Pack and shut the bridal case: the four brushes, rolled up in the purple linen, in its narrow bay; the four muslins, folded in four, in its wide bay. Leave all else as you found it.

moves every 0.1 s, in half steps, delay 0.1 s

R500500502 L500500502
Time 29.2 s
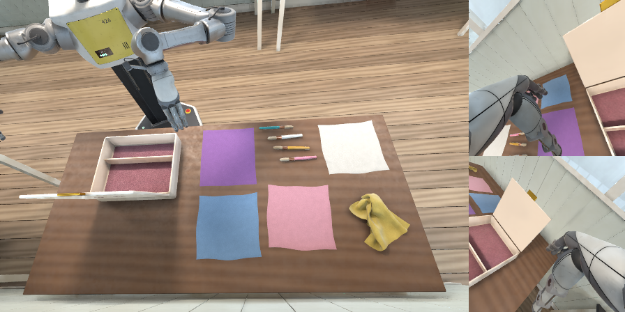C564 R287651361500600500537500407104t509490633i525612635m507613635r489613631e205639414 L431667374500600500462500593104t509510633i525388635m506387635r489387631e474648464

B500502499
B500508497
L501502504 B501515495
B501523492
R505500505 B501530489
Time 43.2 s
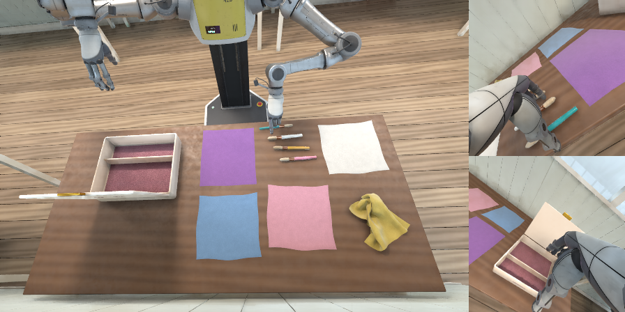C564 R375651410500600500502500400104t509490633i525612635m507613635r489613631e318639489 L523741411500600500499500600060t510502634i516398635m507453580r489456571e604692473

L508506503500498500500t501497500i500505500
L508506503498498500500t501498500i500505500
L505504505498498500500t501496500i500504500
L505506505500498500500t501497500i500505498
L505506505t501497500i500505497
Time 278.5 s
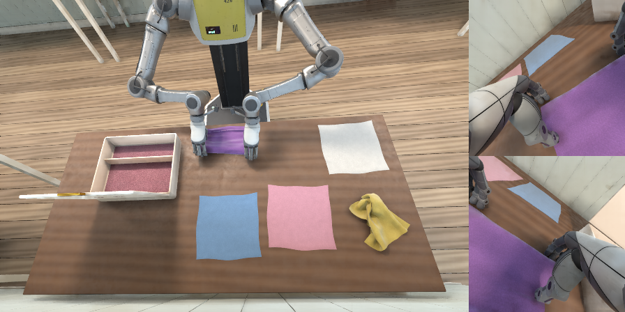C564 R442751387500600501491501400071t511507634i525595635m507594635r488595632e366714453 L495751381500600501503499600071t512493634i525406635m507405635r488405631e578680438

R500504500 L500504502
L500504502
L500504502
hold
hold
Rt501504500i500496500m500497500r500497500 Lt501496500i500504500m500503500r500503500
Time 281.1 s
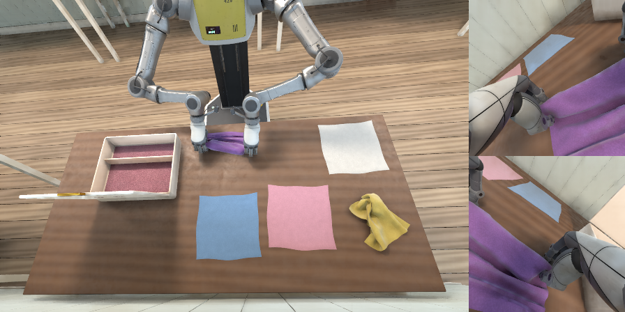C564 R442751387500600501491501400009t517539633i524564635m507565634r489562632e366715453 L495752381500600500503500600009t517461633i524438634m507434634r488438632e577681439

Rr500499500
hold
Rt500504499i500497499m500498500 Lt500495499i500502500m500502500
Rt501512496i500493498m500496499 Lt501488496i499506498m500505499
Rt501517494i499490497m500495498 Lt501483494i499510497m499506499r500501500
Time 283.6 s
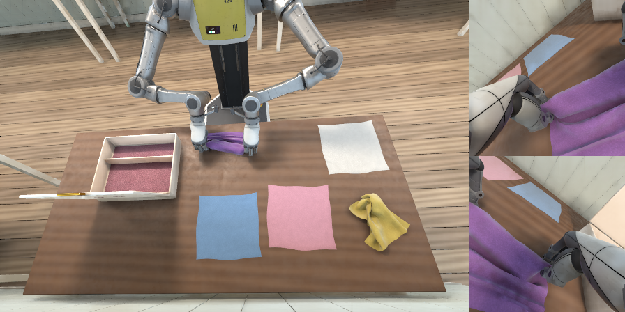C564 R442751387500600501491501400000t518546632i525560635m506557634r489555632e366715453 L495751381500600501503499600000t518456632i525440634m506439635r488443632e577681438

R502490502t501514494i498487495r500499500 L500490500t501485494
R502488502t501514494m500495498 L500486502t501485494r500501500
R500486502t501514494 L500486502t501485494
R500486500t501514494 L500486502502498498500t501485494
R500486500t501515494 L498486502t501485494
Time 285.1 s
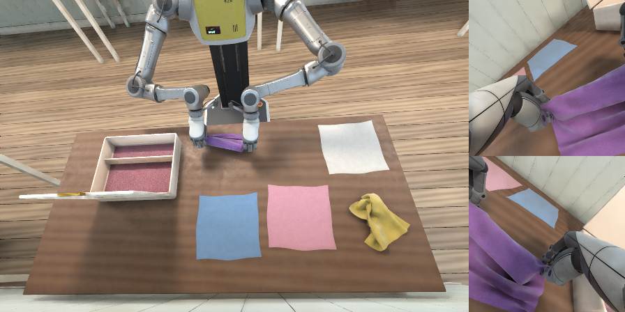C564 R442741387500600501492501400000t518547633i526560635m506557634r489554632e366711450 L495741381500600501503499600000t518455632i525440635m506441634r489444632e578675437

R500498502t501515494 Lt501485494
Rt501515494i497487495 Lt501485494
Rt501515494 Lt501485494
Rt501515494 Lt501485494
Rt501515494 Lt501485494
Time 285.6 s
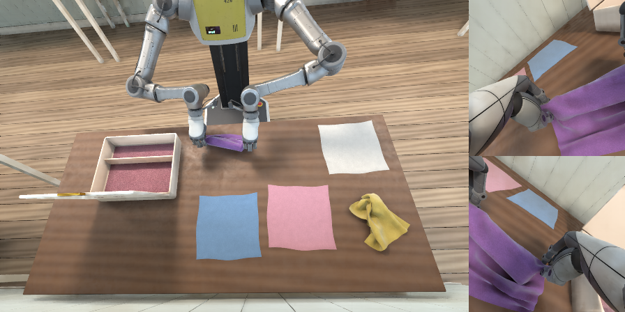C564 R442740387500600501492501400000t518547633i526560636m506557635r489553632e366711449 L494740381500600501503499600000t518455632i525440635m506441634r489444632e578675437

Rt501515494 L500500502t501485494
Rt501515494 Lt501485494
Rt501515493m500494498 Lt501485494
Rt501515493 Lt501485494
Rt501515494i497486495 Lt501485494
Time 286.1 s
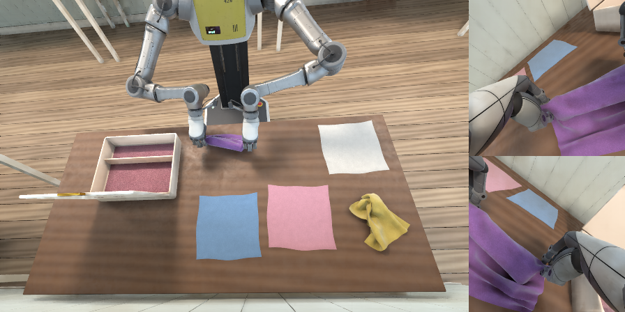C564 R442740387500600501492501400000t518547633i526560636m506557635r489553632e366711449 L494740381500600501503499600000t518455632i525440635m506441634r489444632e578674437

Rt501516493 Lt501485494
Rt501516493 Lt501485494
Rt501516493i496487495r500499500 Lt501485494
Rt501517493 Lt501485494
Rt501517493 Lt501485494
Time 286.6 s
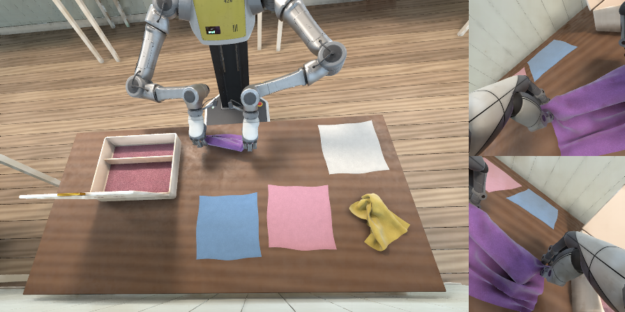C564 R442740387500600501492501400000t518546633i526559636m507557635r489553632e366711449 L494740381500600501503499600000t518455632i525440635m506441634r489444632e578674437

R500496500t501517493 L500496502t501485494e497490495
R500492500t501517493 L500494502t501485494
R500486500t501517493 L500488500t501485494
R500482500t501517493 L500482500t501485494
R500474498t501517493e498482486 L500474502t501485494
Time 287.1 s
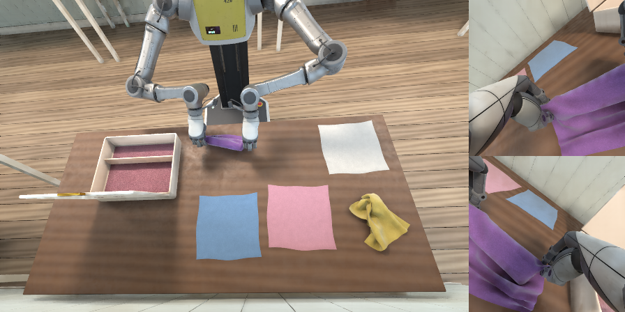C564 R442738387500600501492501400000t518546633i525560636m507557635r489552632e366710449 L494738381500600501503499600000t518455632i525440635m506441634r489444632e578673436

R498468498500498502500t501517493i498486494 L500470502t501485494
R499466496t501517493 L498468500t501485494
R499466496t501517493 L498468498t501485494m500504499
R499464494t501517493 L498466498t501485494
R497466492500498500500t501517493 L498466498t501485494
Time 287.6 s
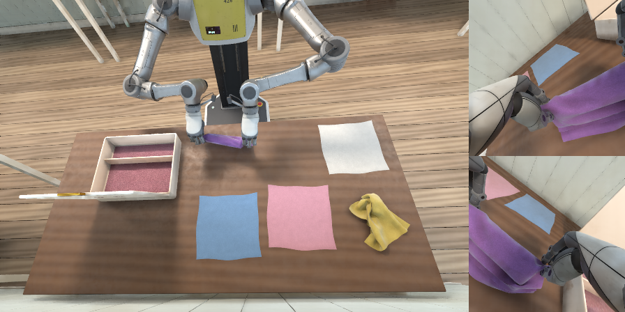C564 R442729385499600501493501400000t518546633i527559636m507557635r489552632e366705444 L494729380500600501503499600000t518455633i525440635m506441634r489444632e579667436

R497466492t501517493 L496466497500498500500t501484494m500504498r500501500
R495466489500498500500t501517493 L497468495t501484494e495476493
R495468489500496500500t501517493 L495468493t501484494e495474493
R494468487t501517493 L495468493500498500500t501484493i498512496m500505498e493478493
R494468485500498500500t501517493 L495466493t501484493e491480493
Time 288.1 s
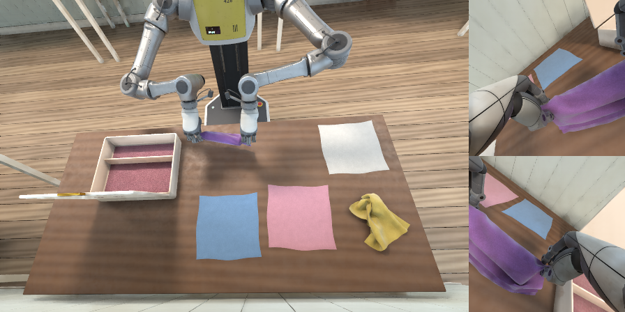C564 R441720382499600501495501400000t518546633i527559636m507557635r489552632e366700442 L493721379500600501502499600000t518455633i525440635m507441635r489445632e578662434

R494470485500498500500t501517493 L493468493500498500500t501484493e491480493
R494470485500496498500t501517493 L493470493500498500500t501483493r500501500e491480493
R492470485t501517493 L491470491498498500500t501483493m499505498
R490470482500498500500t501517493 L491470489500498500500t501483493i498512495
R491470481500496500500t501517493 L492470487500498500500t501483493
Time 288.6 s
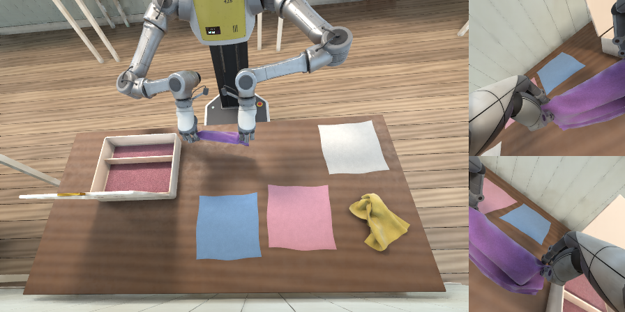C564 R439711377500600501498501400000t518546633i527559636m507557635r489552632e365694438 L491712376500600501499499600000t518455633i525440635m506441635r489446632e575655432

R491474481t501517493 L490472486500498500500t501483493
R489476480498498500500t501517493 L488474484t501483493
R487478478t501517493 L488476482500498500500t501483493
R487480476500498500500t501517493 L487478480t501483493
R487480476t501517493e495474493 L485480480498498500500t501483493
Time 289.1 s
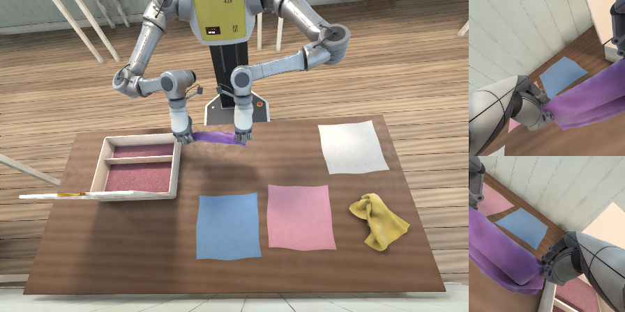C564 R436704371500600501500501400000t518546633i527559636m507557635r489552632e365689436 L488704371500600502498498600000t518455633i525440635m506441635r489446632e570652430

R487482478498498500500t501517493e495476495 L486482482t501483493
R488486482t501517493e499486496 L488484484t501483493
R490488484t501517493 L489488488t501483493
R493492489t501517493 L493492491t501483493
R497496495t501517493 L497496495t501483493
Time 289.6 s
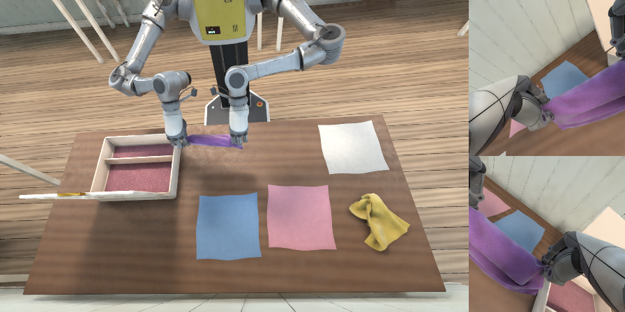C564 R433700365500600501501501400000t518546633i527559636m507557635r489552632e364685435 L485700366500600501497499600000t518455633i525440635m506441635r489446632e566649428

R498498500t501517493 L500498500500498500500t501483493
R500498502500498500500t501517493 Lt501483493
Rt501517493 Lt501483493
R502500502500500500500t501517493 Lt501483493
Rt501517493 Lt501483493
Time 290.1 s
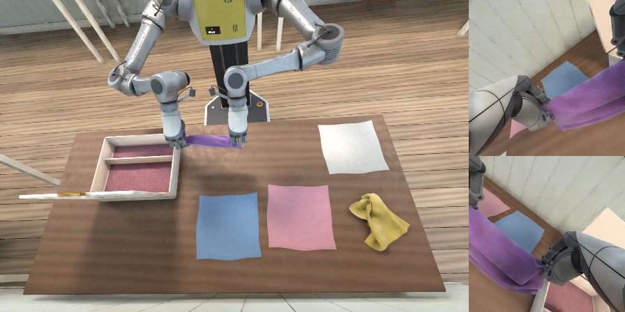C564 R432699364500600501502501400000t518546633i527559636m507557635r489552632e364684435 L484699365500600501496499600000t518455633i525440635m506441635r489446632e566649427

Rt501517493 Lt501483493
Rt501517493 Lt501483493
Rt501517493 Lt501483493
Rt501517493 Lt501483493 B500498500
Rt501517493 Lt501483493 B500496500
Rt501517493 Lt501483493 B500495500
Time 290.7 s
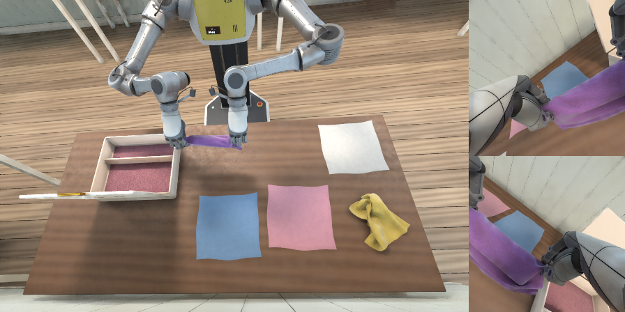C564 R432699364500600501502501400000t518546633i527559636m507557635r489552632e363684435 L484699365500600501496499600000t518455633i525440635m506441635r489446632e565649427

Rt501517493 Lt501483493 B500494500
Rt501517493 Lt501483493 B500493500
Rt501517493 Lt501483493 B500492500
Rt501517493 Lt501483493 B500491500
Rt501517493 Lt501483493 B500490500
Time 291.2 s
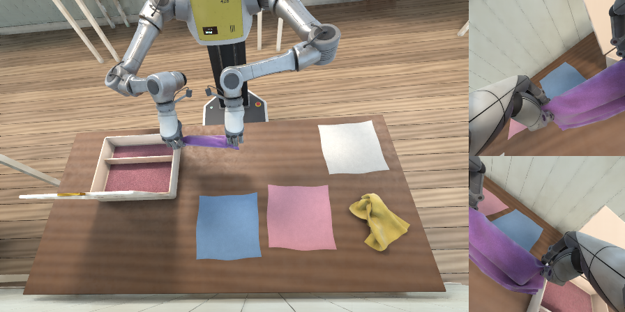C564 R428699364500600501502501400000t518546633i527559636m507557635r489552632e359684435 L480699365500600501496499600000t518455633i525440635m506441635r489446632e561649427

Rt501517493 Lt501483493 B500490500
Rt501517493 Lt501483493 B500490500
Rt501517493 Lt501483493 B500490500
Rt501517493 Lt501483493 B500490500
Rt501517493 Lt501483493 B500491500
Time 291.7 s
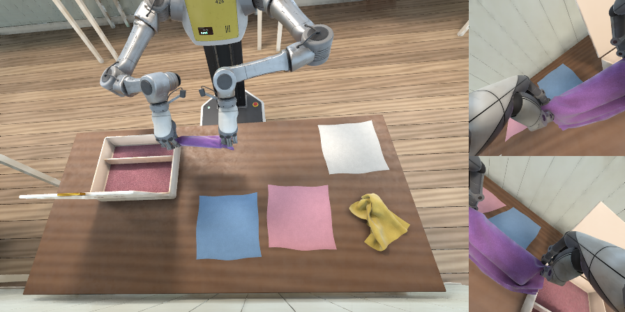C564 R423699364500600501502501400000t518546633i527559636m507557635r489552632e354684435 L475699365500600501496499600000t518455633i525440635m506441635r489446632e556649427

Rt501517493 Lt501483493 B500492500
Rt501517493 Lt501483493 B500493500
Rt501517493 Lt501483493 B500493500
Rt501517493 Lt501483493 B500495500
Rt501517493 Lt501483493 B500496500
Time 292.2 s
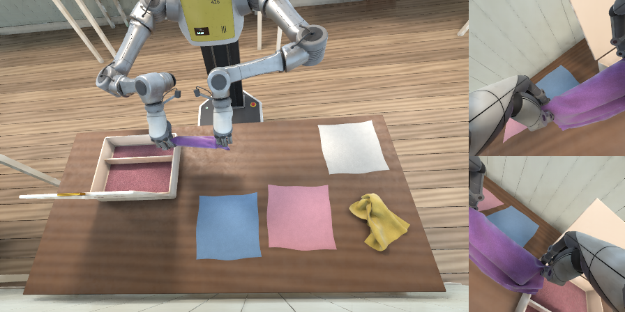C564 R418699364500600501502501400000t518546633i527559636m507557635r489552632e349684434 L470699365500600501496499600000t518455633i525440635m506441635r489446632e552649427

Rt501517493 Lt501483493
Rt501517493 Lt501483493
Rt501517493 Lt501483493 B500499500
Rt501517493 Lt501483493 B500497500
Rt501517493 Lt501483493 B500496500
